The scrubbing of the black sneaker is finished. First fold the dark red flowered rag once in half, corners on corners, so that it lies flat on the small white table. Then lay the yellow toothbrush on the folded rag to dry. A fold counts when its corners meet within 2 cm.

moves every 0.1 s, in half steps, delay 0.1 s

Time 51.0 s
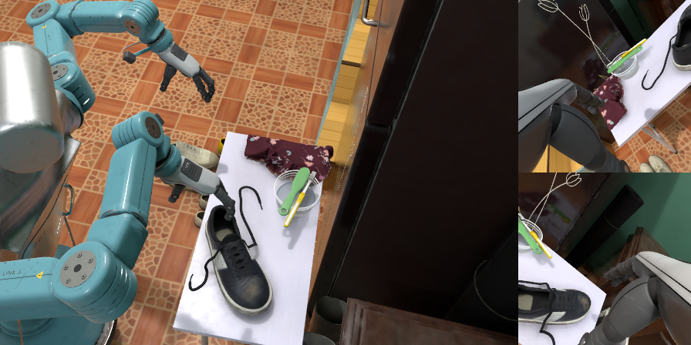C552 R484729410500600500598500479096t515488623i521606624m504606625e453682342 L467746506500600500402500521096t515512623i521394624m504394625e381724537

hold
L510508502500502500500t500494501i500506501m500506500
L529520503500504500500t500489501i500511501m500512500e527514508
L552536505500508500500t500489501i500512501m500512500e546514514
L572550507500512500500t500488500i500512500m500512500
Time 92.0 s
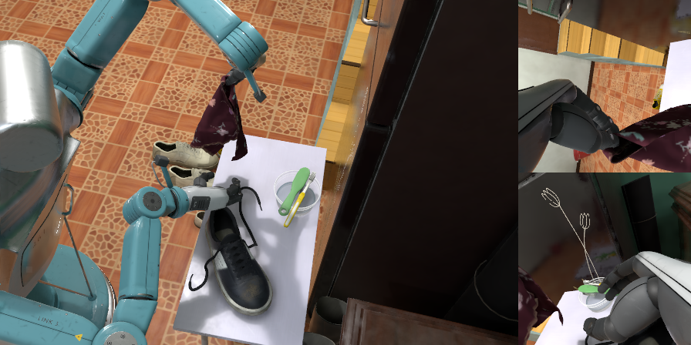C552 R494749442523546586594511469038t515521624i521575625m504574625e456733339 L498706477456587521444491418000t514462625i522451625m504453626e452657497

R514514546518518515500e509490555
R517514545518518515500e504498555
R514514542514514514500m500501500e502502550
R511512539513512511500e500502545
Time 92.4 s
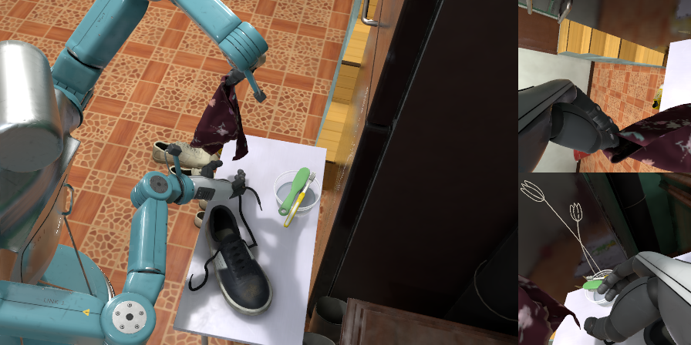C552 R498752452529538588588525460038t515520624i521574625m504573625e457732350 L498706477456587521444491418000t514462625i522451625m504453626e452657497

R511512537e499500542
R513514537e497498540
R513516537e497496540
R511514537e496496537
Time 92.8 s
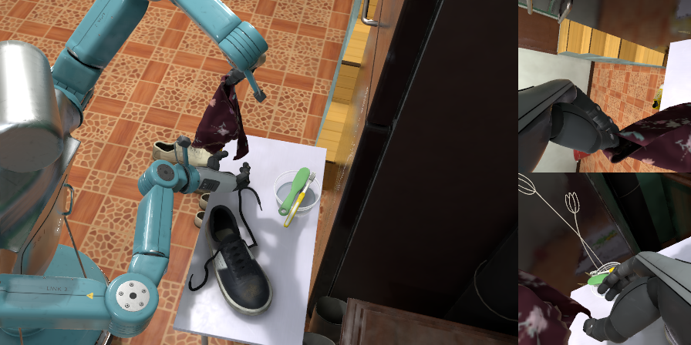C552 R501755460531536588586530458039t515520624i521574625m504574625e457731358 L498706477456587521444491418000t514462625i522451625m504453626e452657497

R511512532e495498535
R509510527e495500530
R507508516e497500518
hold
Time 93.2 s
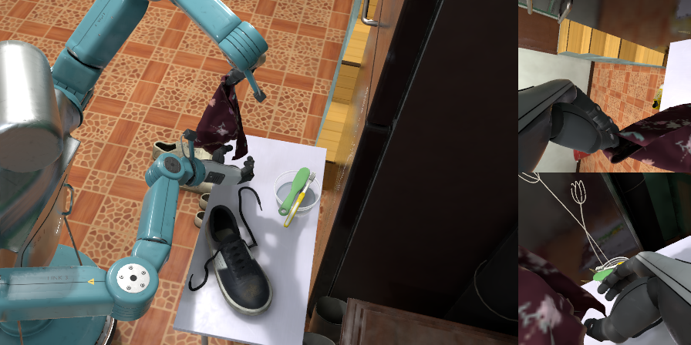C552 R503757466531536588586530458039t515520624i521574625m504574625e456731364 L498706477456587521444491418000t514462625i522451625m504453626e452657497

R500500500
hold
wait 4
Rt500505500i500495500m500495500
hold
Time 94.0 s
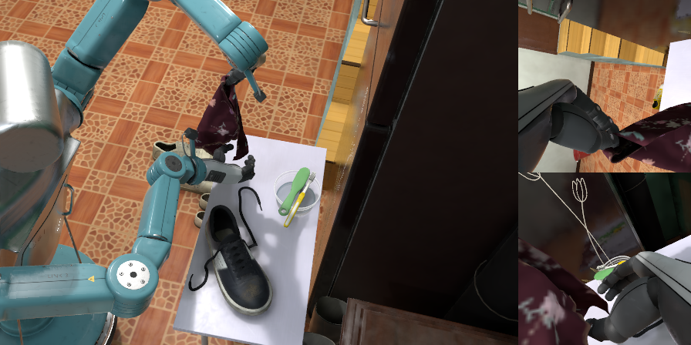C552 R503757467531536588586530458038t515520624i521573625m504573625e456731365 L498706477456587521444491418000t514462625i522451625m504453626e452657497

Ri500495500m500495500
Rt500504500i500495500m500495500
Rt500504500i500495500m500495500
Ri500495500m500495500
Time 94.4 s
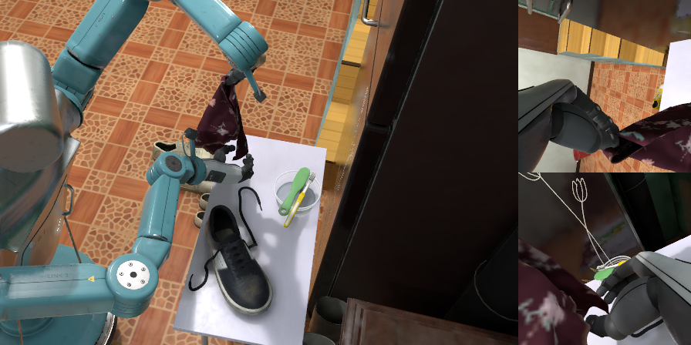C552 R503757467531536588586530458026t515526624i521567625m504566625e456731365 L498706477456587521444491418000t514462625i522451625m504453626e452657497

Rt500504500i500495500m500495500
Rt500504500i500495500m500495500
Rt500504500i500495500m500495500
Rt500504500i500495500m500495500
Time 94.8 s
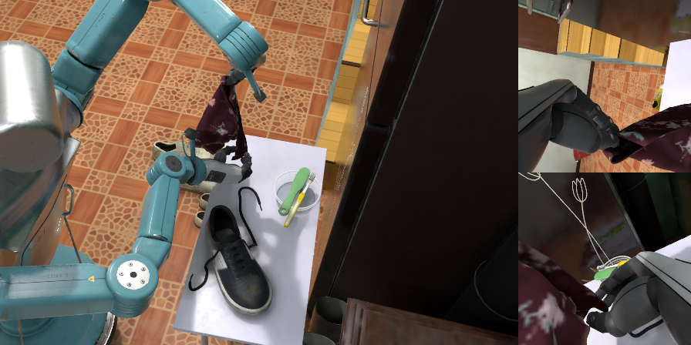C552 R503757467531536588586530458017t515530624i521561625m504561625e456731365 L498706477456587521444491418000t514462625i522451625m504453626e452657497

Rt500504500i500495500m500495500
Rt500504500i500495500m500495500
Rt500504500i500494500m500495500
Rt499504500i500494500m500495500
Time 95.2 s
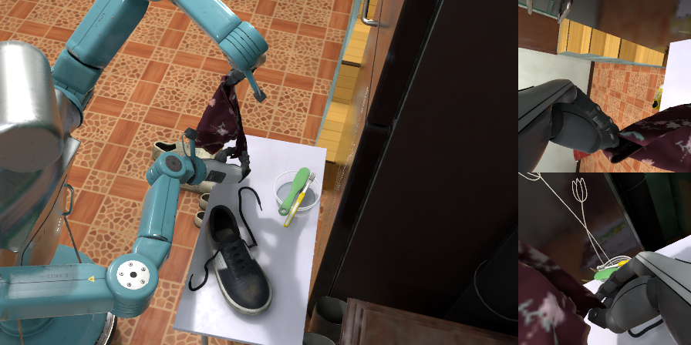C552 R503757467531536588586530458005t516535624i521555626m504555625e456731365 L498706477456587521444491418000t514462625i522451625m504453626e452657497

Rt499504500i500494499m500495500
Rt500505500i500494499m500495500
Rt500505500i500495499m500495500
Rt500506500
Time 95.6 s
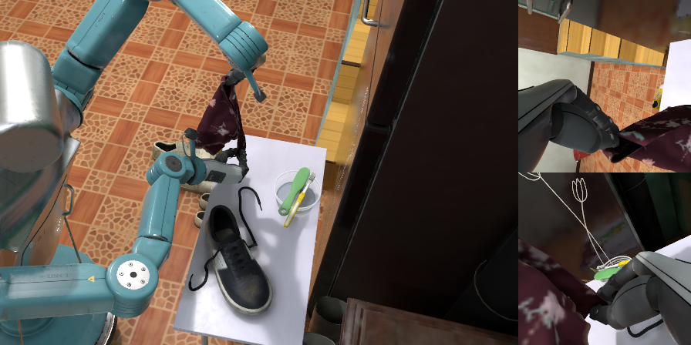C552 R503757467531536588586530458000t515537625i522551626m504550626e456731365 L498706477456587521444491418000t514462625i522451625m504453626e452657497

Rt500508499
Rt501509497i499495498m500496498
Rt502519493i498489495m501493496
Rt503527489i497484493m501490495
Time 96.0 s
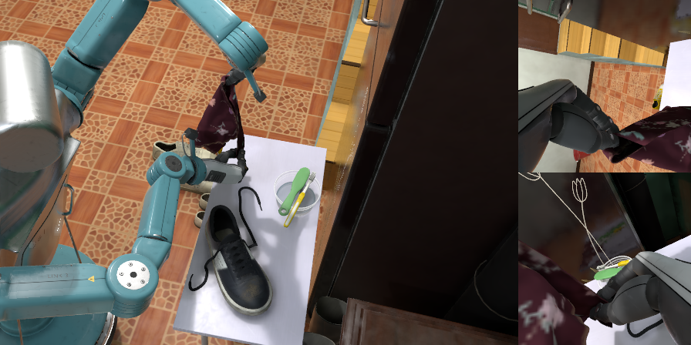C552 R503757467531536588586530458000t514537626i521548625m504548626e456731365 L498706477456587521444491418000t514462625i522451625m504453626e452657497

Rt504529488i498483492m501490494
hold
Ri497485493
Rm501491495
Ri498484492
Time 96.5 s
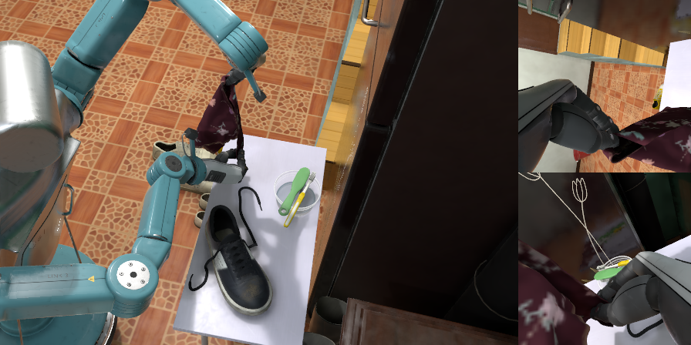C552 R503757467531536588586530458000t514538625i520548625m504547626e456731365 L498706477456587521444491418000t514462625i522451625m504453626e452657497

hold
hold
hold
hold
hold
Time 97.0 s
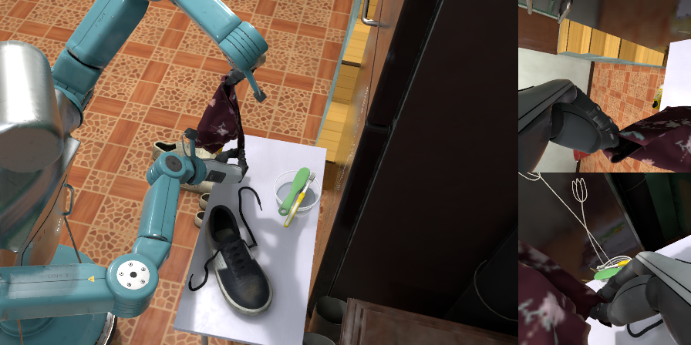C552 R503757467531536588586530458000t515539625i522548625m506548626e456731365 L498706477456587521444491418000t514462625i522451625m504453626e452657497

hold
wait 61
R498498499496498499500 L499502504498508499500
R497496497493496495500 L496504509497514497500
R493494495490492494500 L494506515495520496500
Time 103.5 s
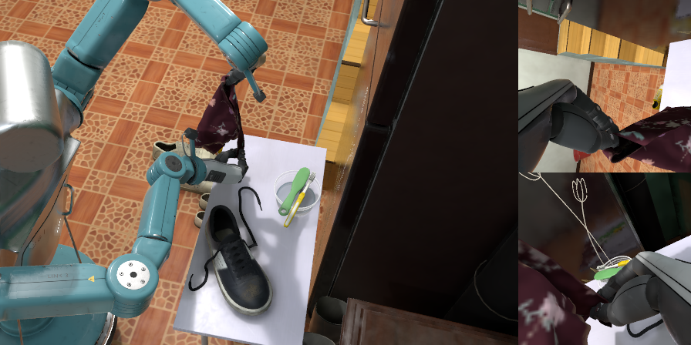C552 R503757466530537588586529458000t515539625i522548625m506548626e456730364 L498706478457588521441490420000t514462625i522451625m504453626e451657499

R494494493490492494500 L495508517495524496500
R494496493488490493500 L495508517495524496500
R493496495488490493500e502498490 L493508517496524494500
R491494495488490493500e501504492 L493506517496524494500
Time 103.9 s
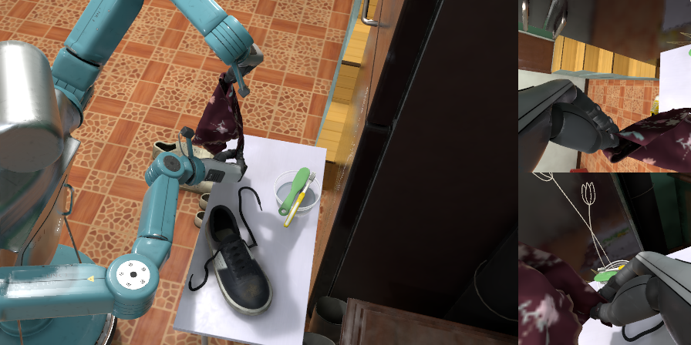C552 R501756465527543586590521462000t514539625i522548625m506548626e457728362 L497708482463590525428490431000t514462625i522451625m504453626e447659507

R493494495488492493500e501502492 L493506517496524494500
R493494495488492491500 L495508517495524496500e471514540
R493494495488492491500 L495508519493526495500e467510536
R493494495488490493500 L493508519493524495500
